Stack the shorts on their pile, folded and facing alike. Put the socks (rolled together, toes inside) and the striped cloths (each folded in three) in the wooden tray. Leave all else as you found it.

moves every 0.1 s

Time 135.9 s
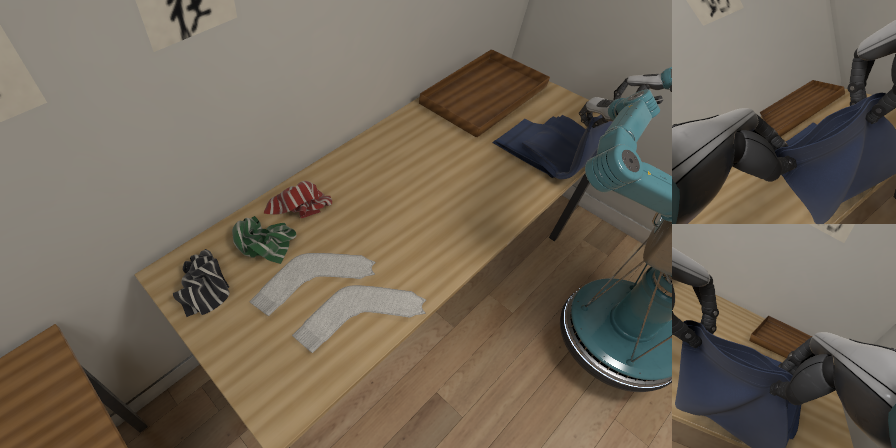C551 R725733569469595490442489580000t516538624i522553625m505553625e806699605 L697733549519595526559511420000t515459623i517443625m504445624e660692455

hold
hold
hold
R500500500
B504500500
B515500499
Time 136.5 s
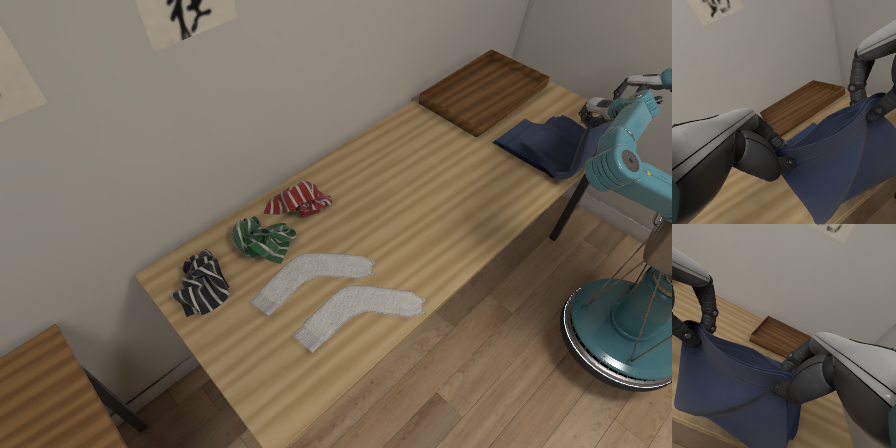C551 R724733569469595491442489581000t516538624i522553625m505553625e805700605 L696733549519595527559511420000t515459623i517443625m504445624e660692455

B531500498
B542500497
B544500497
B535499498
R501498498500499500500 B519499499
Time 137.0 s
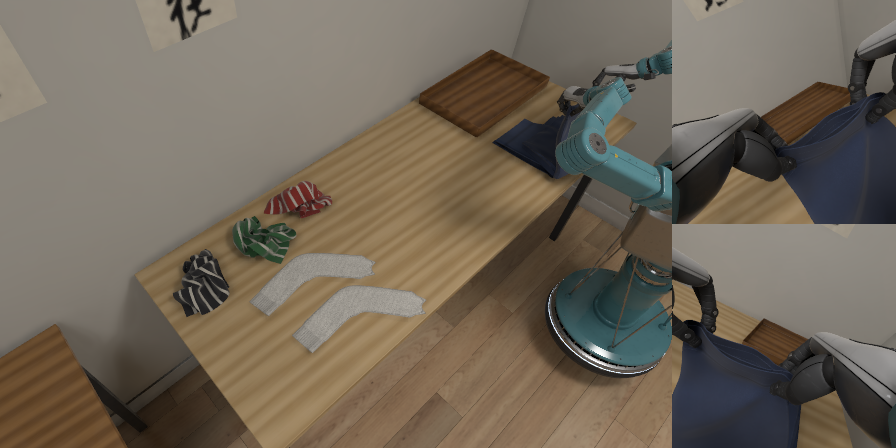C551 R712733584469595490442489581000t516538624i522553625m505553625e793700620 L684733564519595526558510419000t515459623i517443625m504445624e647692471

R502498498
hold
hold
hold
hold
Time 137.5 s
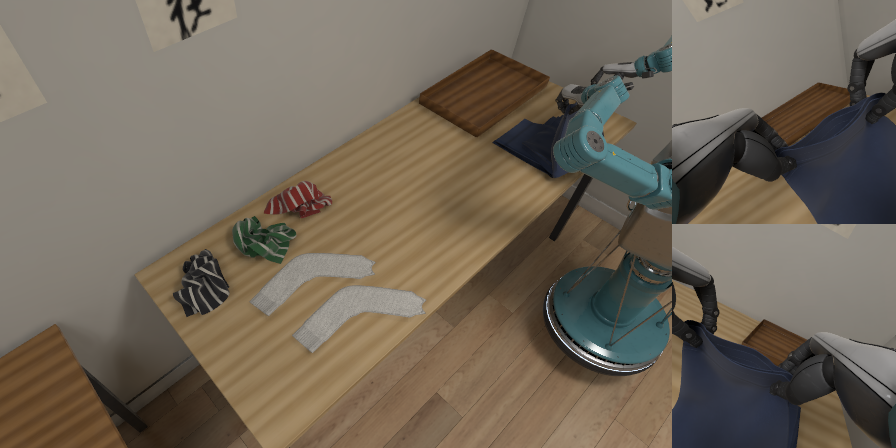C551 R711733586469595490442489581000t516538624i522553625m505553625e793700621 L683733565519595526558511419000t515459623i517443625m504445624e646692472

hold
hold
R495508507498499499500 L496508506498499499500
R491517515497497497500 L492517512497497497500
R488521519496497497500 L490521515496497497500
